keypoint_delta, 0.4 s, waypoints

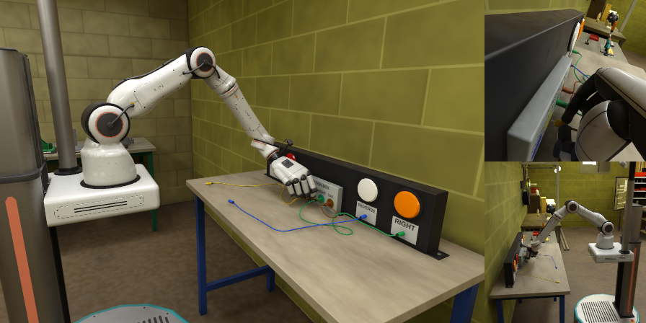R 261 429 1118, 39 92 3, 43 -16 -89, 0, tips 24 53 154, 26 78 157, 9 64 89, -14 62 79, -31 60 72. Base. Camera 452, 0 24 97, 100 -1 0

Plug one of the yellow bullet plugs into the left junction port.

R503500502503499502503499501t501509496i501490495m500500500r500500499l501500500 B500500500
